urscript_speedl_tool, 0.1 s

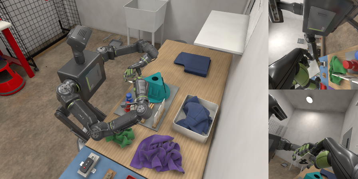R -21 701 765, -24 50 83, 16 -82 54, 0, tips 15 41 123, 24 52 125, 6 52 125, -10 42 56, -22 42 51. L -42 756 842, -14 73 -66, 97 25 7, 42, tips 14 -8 119, 15 -86 119, 6 -43 74, -10 -41 64, -22 -39 57. Base. Camera 1020, -3 70 71, 100 4 0

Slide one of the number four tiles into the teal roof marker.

speedl(in_tool([0.000, 0.000, 0.000, 0.00, 0.00, 0.00]), a=5) # right
rq_move(255) # right
set_thumb([0.000, 0.000, 0.000]) # right
set_index([0.000, 0.000, 0.000]) # right
set_middle([0.000, 0.000, 0.000]) # right
set_ring([0.000, 0.000, 0.000]) # right
set_little([0.000, 0.000, 0.000]) # right
speedl(in_tool([-0.005, 0.002, -0.064, 0.00, 0.00, 0.00]), a=5) # left
rq_move(142) # left
set_thumb([0.010, 0.006, -0.006]) # left
set_index([0.000, 0.000, 0.000]) # left
set_middle([0.000, 0.000, 0.000]) # left
set_ring([0.000, 0.000, 0.000]) # left
set_little([0.000, 0.000, 0.010]) # left
set_base([0.000, 0.000, 0.00])
